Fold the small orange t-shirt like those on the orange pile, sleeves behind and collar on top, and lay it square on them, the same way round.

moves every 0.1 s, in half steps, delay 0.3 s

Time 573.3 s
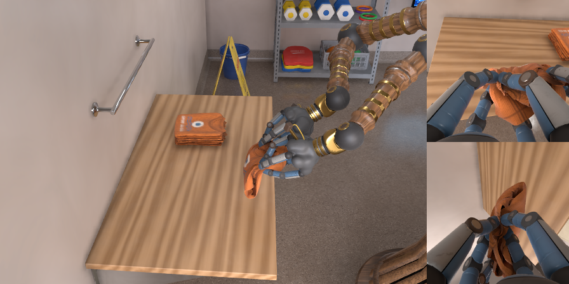C535 R536720558417555488545552427003t500493680i517504679m502515681r484501680e631668661 L534720527419555523476434571004t500514679i512502680m498490680r487498679e666645572

B518460503
B520455503
B522451504
B523448505
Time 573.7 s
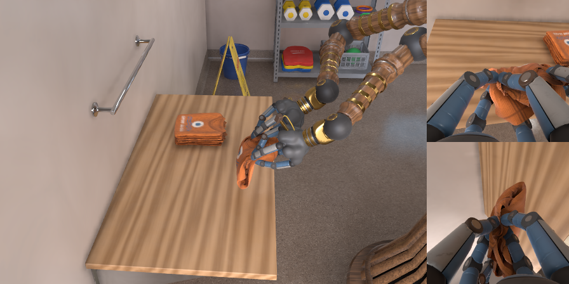C535 R529720573417555488545552428003t500493680i517504679m502515681r484501680e624668676 L527720542419555522475434571004t500514679i512502680m498490680r487498679e660645587

B524446504
B525444504
B526442505
B526441505
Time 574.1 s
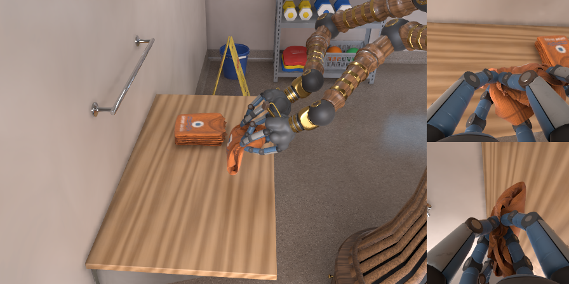C535 R520720595417555487546552428003t500493680i517504679m502515681r484501680e613668698 L518720564419555521474434571004t500514679i512502680m498490680r487498679e651645609

B526442505
B525443504
B525445504
B524447504
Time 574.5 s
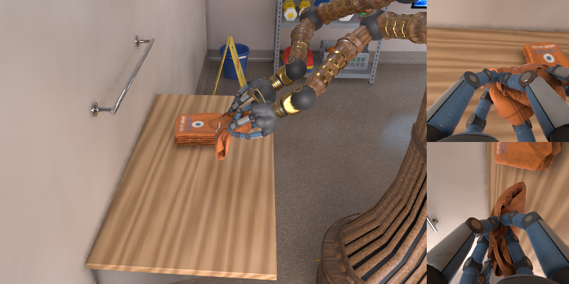C535 R510720615418555485547552429003t500493680i517504679m502515681r484501680e601668723 L509720584419555520473434570004t500514679i512502680m498490680r487498679e639645635

B522449504
B520453504
B519458504
R503496497 B517462503
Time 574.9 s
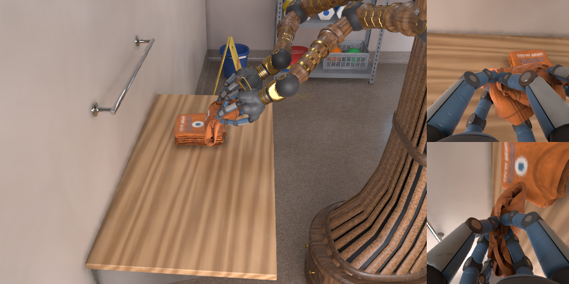C535 R500720636418555484548552429003t500493680i517504679m502515681r484501680e589668745 L499720606419555519472434570004t500514679i512502680m498490680r487498679e629645658

B515467502
B512473502
B510479502
B507484502
